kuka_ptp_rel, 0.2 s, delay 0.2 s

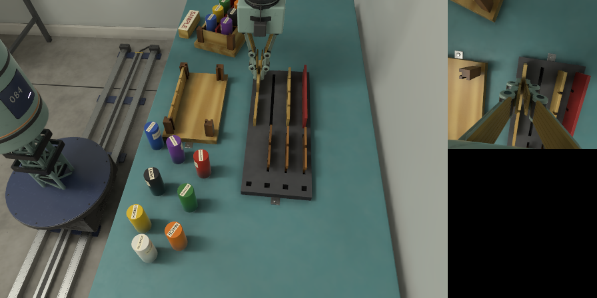R joints -8 53 84 0 43 96, 922 117 53, 0 0 -100, 100 2 0, 5. Torso joints 155. Camera 968 -684 775, -13 56 -82, 99 14 -5

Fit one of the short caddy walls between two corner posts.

PTP_REL {A1 -0.18, A2 -1.94, A3 2.24, A4 0.18, A5 -0.20, A6 -7.86}
GRIP(0.0)
